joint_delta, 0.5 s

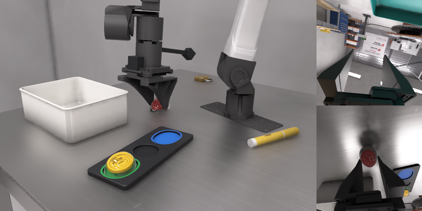R joints -34 -11 136 52 85 -48, 205 -421 28, 9 4 -100, -25 97 1, 41. L joints -1 -48 163 -8 88 2, 350 299 117, 96 -2 -30, 1 100 -4, 75. Camera 593 122 254, -55 -77 -33, -82 58 0

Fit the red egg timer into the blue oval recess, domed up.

R711431481564512686490
